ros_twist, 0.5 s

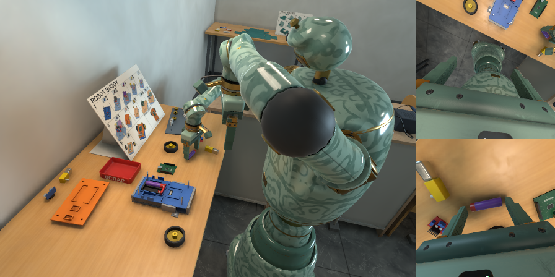R 433 -212 27, 0 0 -100, 46 89 0, 76. L 333 102 350, 0 0 -100, 0 -100 0, 110. Base. Camera 413 679 728, -4 -82 -57, -100 -1 9

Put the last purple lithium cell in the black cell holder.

right_twist: {linear: {x: 0.000, y: 0.000, z: -0.010}, angular: {x: 0.00, y: 0.00, z: 0.00}}
right_gripper: {position: 0.036}
left_twist: {linear: {x: 0.000, y: 0.000, z: 0.000}, angular: {x: 0.00, y: 0.00, z: 0.00}}
left_gripper: {position: 0.110}
cmd_vel: {linear: {x: 0.000, y: 0.000}, angular: {z: 0.000}}
